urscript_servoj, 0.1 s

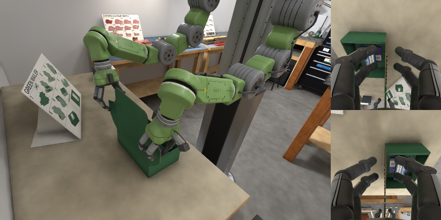R joints 4 18 35 58 137 147 -59, 581 -165 184, -3 26 -97, -100 -3 2, 32, tips 18 -24 146, 18 24 147, -18 23 147, -18 -24 147. L joints 0 12 51 43 67 -136 -125, 583 135 185, -2 -26 -97, 100 -1 -2, 32, tips 19 24 147, 18 -24 147, -18 -24 147, -18 24 147. Torso joints 801. Base. Camera 856 446 611, -57 -60 -56, -76 64 9
servoj([0.0631, 0.3075, 0.6186, 1.0072, 2.3833, 2.5681, -1.0240]) # right
rq_move(191) # right
set_thumb([0.018, -0.024, 0.146]) # right
set_index([0.018, 0.024, 0.147]) # right
set_middle([-0.018, 0.023, 0.147]) # right
set_ring([-0.018, -0.024, 0.147]) # right
servoj([0.0066, 0.2147, 0.8894, 0.7486, 1.1670, -2.3726, -2.1814]) # left
rq_move(190) # left
set_thumb([0.019, 0.024, 0.147]) # left
set_index([0.018, -0.024, 0.147]) # left
set_middle([-0.018, -0.024, 0.147]) # left
set_ring([-0.018, 0.024, 0.147]) # left
set_torso([0.801])
set_base([0.000, 0.000, 0.0000])

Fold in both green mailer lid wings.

rq_move(194) # right
set_thumb([0.018, -0.022, 0.146]) # right
set_index([0.018, 0.021, 0.147]) # right
set_middle([-0.018, 0.021, 0.147]) # right
set_ring([-0.018, -0.021, 0.147]) # right
rq_move(195) # left
set_thumb([0.019, 0.022, 0.147]) # left
set_index([0.018, -0.021, 0.147]) # left
set_middle([-0.018, -0.022, 0.147]) # left
set_ring([-0.018, 0.021, 0.147]) # left
set_base([0.000, 0.000, -0.0002])
